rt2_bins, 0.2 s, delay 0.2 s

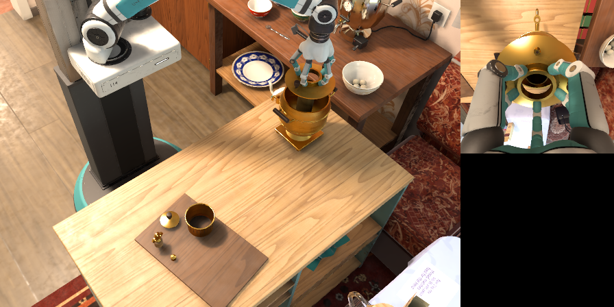R 522 473 305, 1 0 -100, 79 62 0, 68, tips 0 -40 146, 40 -13 147, 25 34 148, -26 35 148, -42 -14 147. Base. Camera 1251 -443 1373, -47 38 -80, 61 79 2

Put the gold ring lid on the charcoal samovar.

0 126 125 118 137 118 128 169 128 128 128 128 128 128 128 128 128 128 128 128 128 128 128 128 128 128
